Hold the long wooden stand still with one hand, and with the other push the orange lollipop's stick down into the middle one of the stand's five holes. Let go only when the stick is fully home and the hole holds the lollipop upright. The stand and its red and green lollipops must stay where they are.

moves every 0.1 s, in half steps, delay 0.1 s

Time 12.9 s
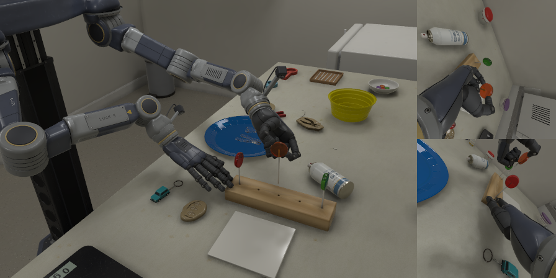C530 R485651449510599494584488447031t556604574i527643596m504656598r482646597l461621588e394599418 L533613422479501402428433515020t517477606i517429607m506455563r490457556l478458551e475600537

Rm500496505 L500508502
Rm500495506
Ri500500502
hold
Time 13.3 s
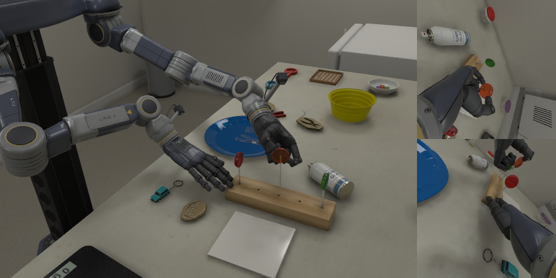C530 R485651449511599493584487447031t556604574i526643596m504656599r482646597l461621588e394599418 L534615422480500402427433515020t517477606i517429607m506455563r490457556l478458551e474602536

Ri501500501m500494507
hold
Ri500498502m500493507
Ri500497503m500493508
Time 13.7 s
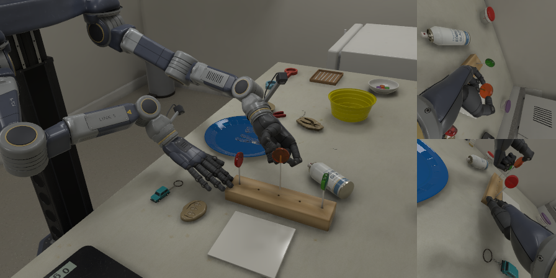C530 R485651449511599493584487448031t556604574i527644597m504656599r482646597l461621588e394599418 L534615422480500402427433515020t517477606i517429607m506455563r490457556l478458551e474601536

Ri500498502m500492508
Ri500500499m500492508 L496498501
Ri500501499m500492509 L496496501
Ri500501499
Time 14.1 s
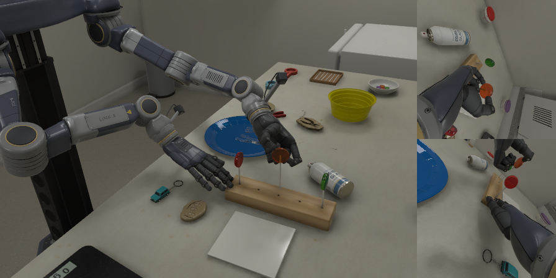C530 R485651449511599493584487448030t556604574i527643597m504654600r482646597l461621588e394599418 L534615422480500402427433515020t517477606i517429607m506455563r490457556l478458551e474601536

hold
Rm499491509 L496498501
hold
Rm499491509 L498502502
Rm500491510 L500510500497500504500
L498518498497500506500
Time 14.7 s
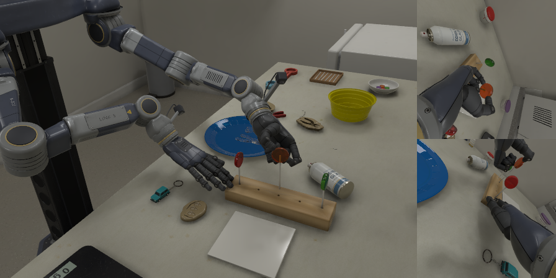C530 R485651449511599493584487448030t556604574i527644597m504654601r482646597l461621588e394599418 L534615422480500402427433515020t517477606i517429607m506455563r490457556l478458551e474602537

L496516499497500504500
Rm500490510 L498508502
Rl500499500
hold
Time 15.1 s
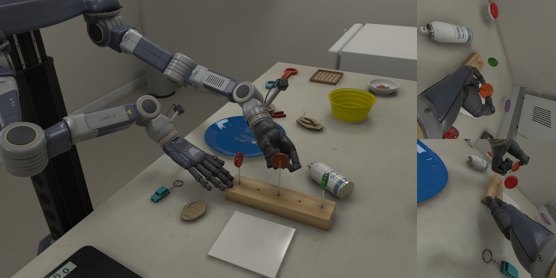C530 R485651449511599493584487448030t556604574i527644597m504654601r482646597l461621587e394599418 L534618421480498402429431516020t517477606i517429607m506455563r490457556l478458551e472603535

Rm500490510
Rl499504495
hold
hold
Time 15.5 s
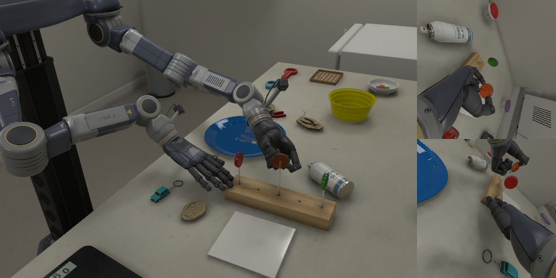C530 R485651449511599493584487448030t556604574i527644597m504654601r482646597l461619590e394599418 L534619421480498402429431516020t517477606i517429607m506455563r490457556l478458551e472603535

L498502502
Rm500490511 L499508504
hold
hold
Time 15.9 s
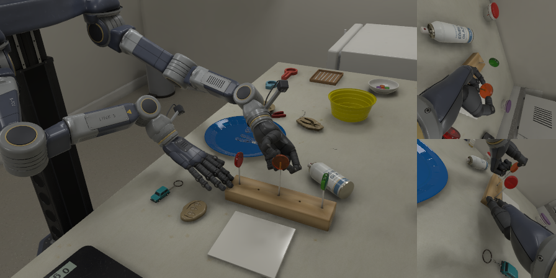C530 R485651449511599493584487448030t556604574i527644597m504654601r482646597l461621588e394599418 L534620422480498402429431516020t517477606i517429607m506455563r490457556l478458551e472603535

Rm500491509
hold
L498500502
Rm499490510 L496506501
Rm499489510 L496512499
L496516499
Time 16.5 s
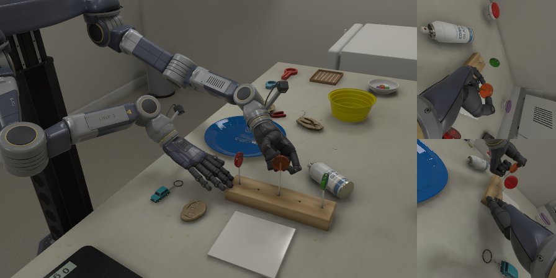C530 R485651449511599493584487448030t556604574i527644597m504654601r482646597l461621588e394599418 L534620421480498402429431516020t517477606i517429607m506455563r490457556l478458551e472604534

Rm500489510 L498518502
Rm500489511 L497516504
Rm500488511 L495512503
Rm500488512 L498510502
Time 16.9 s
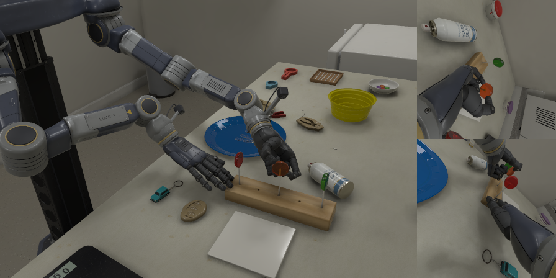C530 R485651449511599493584487448030t556604574i527644597m504653601r482646597l461621588e394599418 L534624421480498402429432516020t517477606i517429607m506455563r490457556l478458551e471605533

L498508502
Rm500489511
hold
hold
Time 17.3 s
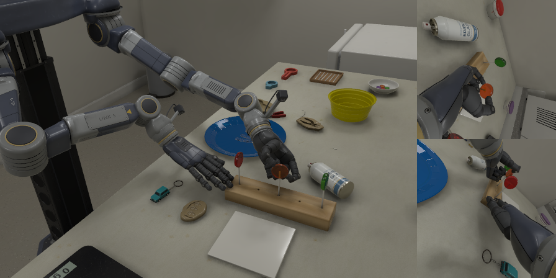C530 R485651449511599493584487448030t556604574i527644597m505653602r482646597l461621588e394599418 L534626421480497402429432516020t517477607i517429607m506455563r490457556l478458551e470605532

Lt500496499i500504499
Lt500499500i500499500
Lt500502500i500498500
Lt500503500i500497500
Lt499505500i499495500m500500501r500500501l500500501
Lt498509505i498491505m500501505r500502504l500502504
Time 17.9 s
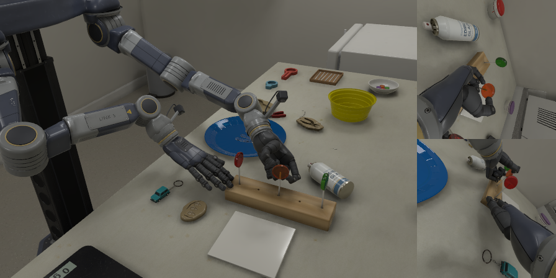C530 R485651449511599493584487448030t556604574i527644597m504653602r482646597l461621588e394599418 L534627421480498402429431516023t517479607i517428607m506455563r490457556l478458551e470605532

Rm499489511l500499500 Lm500502507r500501503l500501503
Lm500501507r500502506l501502505
Lm500500506l501500503
Rl499504495 Lr500500504l500500503
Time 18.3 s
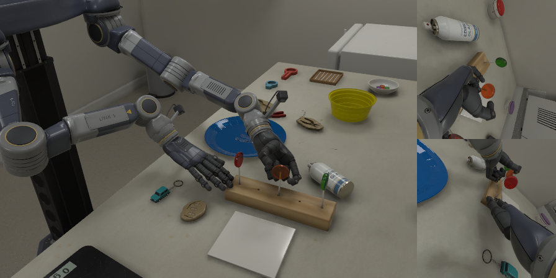C530 R485651449511599493584487448030t556604574i527644597m504653602r482646597l461619590e394599418 L534626421480498402429431516035t515488611i515419612m506457570r490459560l478460555e470605532

Lr500500502l500500502
Lr500500502
Lr500500502l501500501
Ll501500501
Lr500500501
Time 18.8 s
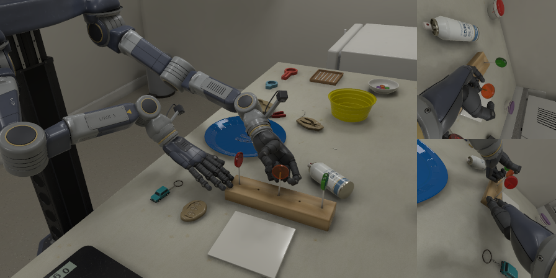C530 R485651449511599493584487448030t556604574i527644597m504653602r482646597l461621588e394599418 L534626421480498402429431516035t515488612i515419612m506457574r490459566l479460559e470605532

hold
L499496506l500501501
Rm500489512 L500496514
R493502503 L502494527
R491494505m500489511 L505488537e515508539
R484480510 L506480543
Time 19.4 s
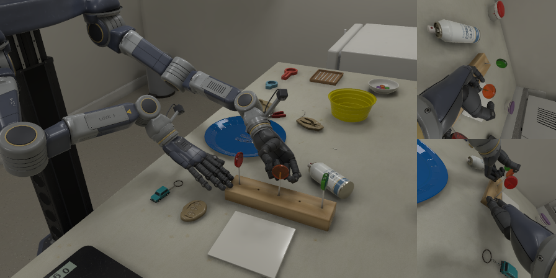C530 R485650449511599493584487448030t556604574i527644597m504653603r482646597l461621588e394599418 L534626424480498402429432516035t515488612i515419612m506457574r490460566l478461560e471606536

R473462516m500487512e499482492 L507468548
R460448524m500492507e496476487 L507454552
R444438534m500508493e494476487 L506442553
R442442536m500512488e496478489 L505442547
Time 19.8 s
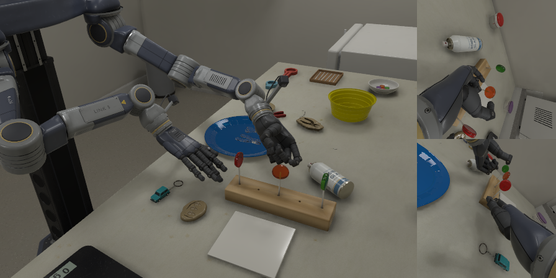C530 R480643452510599494584489447023t556604574i527644597m504640615r482646597l461621588e394596416 L537619434480498402429431516035t515488612i515419612m506457574r490460566l478461560e475608547

R453456528m500510489 L505452535
R471472516m500504495 L503470521
R487488506m500502497 L501488508
Rm500501499
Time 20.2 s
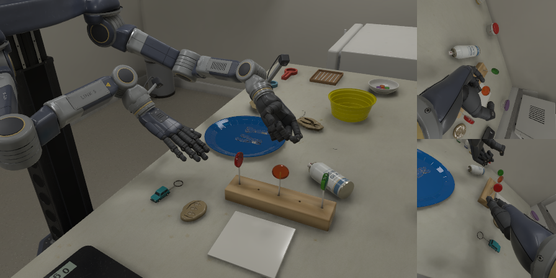C530 R470633458510599494584489447029t556604574i527644597m504652603r482646597l461621588e393592414 L538609442480498402429431516035t515488612i515419612m506457574r490460566l478461560e478606555

L498498502
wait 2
R498498502
R497498504
hold
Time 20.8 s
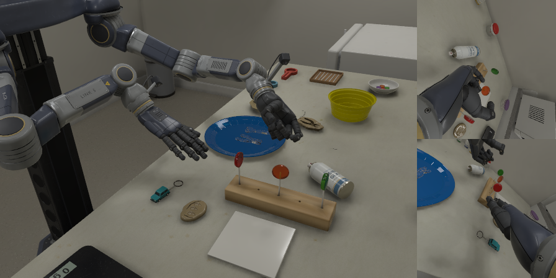C530 R470633459509599494584489447030t556604574i527644597m504653602r482646597l461621588e393592414 L538609442480498402429431516035t515488612i515419612m506457574r490460566l478461560e478606555

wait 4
R498498500l500499500
hold
hold
Rl499504495
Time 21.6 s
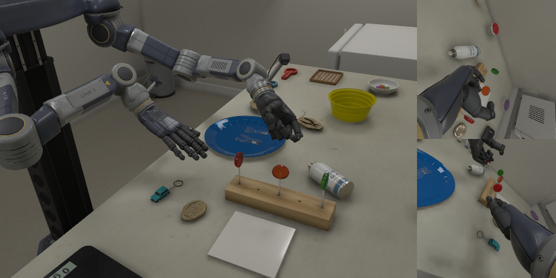C530 R470633459509599494584489447030t556604574i527644597m504653602r482646597l461619590e393592414 L538609442480498402429431516035t515488612i515419612m506457574r490460566l478461560e478606555

hold
hold
hold
hold
hold
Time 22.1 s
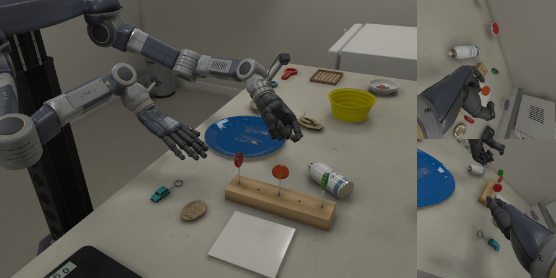C530 R470633459509599494584489447030t556604574i527644597m504653602r482646597l461620588e393592414 L538609442480498402429431516035t515488612i515419612m506457574r490460566l478461560e478606555

hold
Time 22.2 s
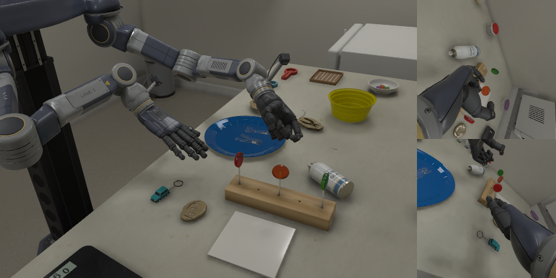C530 R470633459509599494584489447030t556604574i527644597m504653602r482646597l461620588e393592414 L538609442480498402429431516035t515488612i515419612m506457574r490460566l478461560e478606555

hold
hold
hold
hold
hold
hold
hold
hold
hold
hold
hold
hold
hold
hold
hold
hold
hold
hold
hold
hold
hold
hold
hold
hold
hold
Rl500499500
hold
hold
Rl499504495
hold
hold
hold
hold
hold
hold
hold
hold
hold
hold
hold
hold
hold
hold
hold
hold
hold
hold
hold
hold
hold
hold
hold
hold
hold
hold
hold
hold
hold
hold
hold
Rl500499500
hold
hold
Rl499504495
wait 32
Rl500499500
hold
hold
Rl499504495
hold
hold
hold
hold
hold
hold
hold
hold
hold
hold
hold
hold
hold
hold
hold
hold
hold
hold
hold
hold
hold
hold
hold
hold
hold
hold
hold
hold
hold
Rl500499500
hold
Rl500502497
hold
hold
Rl499503496
done
